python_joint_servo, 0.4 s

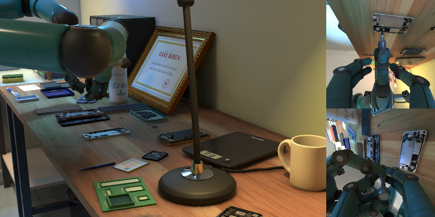R joints 86 72 -56 119 111 -54 143, 435 -53 133, -7 69 -72, 7 -72 -69, 5, tips 0 -10 145, 12 12 146, -12 12 146. L joints 115 60 -85 121 -88 34 90, 433 -65 153, 6 -70 -71, 100 6 3, 40, tips 0 29 145, 12 -28 147, -12 -28 147. Torso joints 380. Base. Camera 71 -1256 391, 43 87 -25, 90 -45 -2
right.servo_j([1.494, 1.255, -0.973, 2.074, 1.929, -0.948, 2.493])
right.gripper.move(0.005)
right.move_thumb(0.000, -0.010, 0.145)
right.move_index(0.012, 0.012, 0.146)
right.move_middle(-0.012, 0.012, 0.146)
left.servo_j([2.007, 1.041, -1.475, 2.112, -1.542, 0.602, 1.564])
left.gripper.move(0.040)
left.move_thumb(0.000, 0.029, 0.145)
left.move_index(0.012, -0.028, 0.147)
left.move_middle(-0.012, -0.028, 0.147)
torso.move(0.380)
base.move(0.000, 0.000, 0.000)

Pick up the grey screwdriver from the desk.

right.servo_j([1.494, 1.255, -0.973, 2.073, 1.929, -0.949, 2.491])
right.gripper.move(0.000)
right.move_thumb(0.000, 0.004, 0.139)
right.move_index(0.012, 0.001, 0.142)
right.move_middle(-0.012, 0.001, 0.142)
left.servo_j([2.018, 1.143, -1.424, 2.158, -1.422, 0.645, 1.477])
left.move_thumb(0.000, 0.030, 0.145)
left.move_index(0.012, -0.028, 0.146)
